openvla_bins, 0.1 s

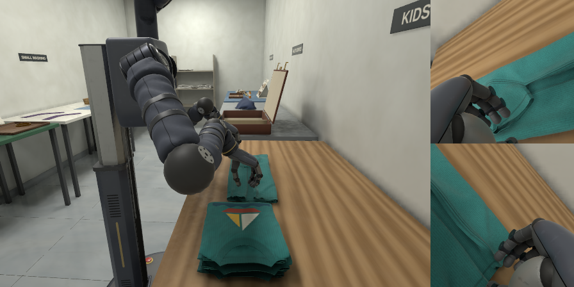R 102 132 839, 3 96 29, 98 -8 19, 26, tips 15 26 124, 21 67 125, 4 67 126, -13 67 121, -28 70 110. L 66 23 1105, 2 95 30, -99 7 -15, 26, tips 15 -26 124, 21 -67 125, 4 -67 125, -13 -68 122, -28 -70 109. Base. Camera 443, -2 -96 -29

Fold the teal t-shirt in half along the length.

128 127 128 128 126 128 71 128 128 128 128 128 128 128 128 128 128 128 128 128 128 128 128 128 127 127 130 128 69 128 128 128 128 128 128 128 128 128 128 128 128 128 128 128 128 128 128
